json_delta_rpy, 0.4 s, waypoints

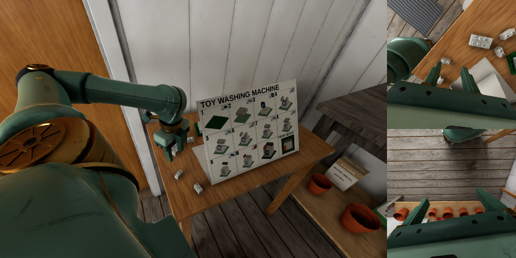R 430 -227 965, 0 0 -100, 0 100 0, 110. L 303 398 867, 1 1 -100, 94 33 1, 46. Base. Head 55 42. Camera 149 68 1297, 43 61 -67, 82 -57 0

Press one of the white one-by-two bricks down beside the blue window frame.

{"right": {"position": {"x": 0.2, "y": -0.1, "z": -0.1}}, "left": {"position": {"x": -4.5, "y": -29.5, "z": -55.0}, "rotation": {"roll": -0.6, "pitch": -0.1, "yaw": 0.1}}}
